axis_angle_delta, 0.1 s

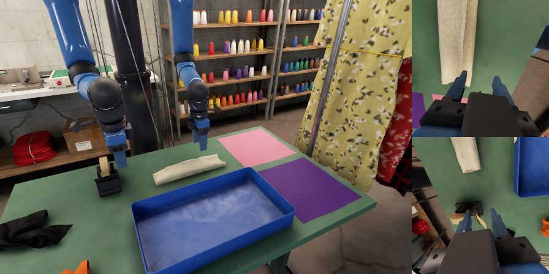R 459 -146 159, -21 0 -98, 98 0 -21, 44. L 341 164 66, 0 0 -100, -100 1 0, 60. Base. Camera 1084 -148 548, -79 36 -49, 42 91 -1

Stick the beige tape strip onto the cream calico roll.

right position: 1.0 -2.3 -0.3; rotation: -0.05 1.00 -0.03 2.3; gripper: 3.9
base: 0.0 0.0 0.0
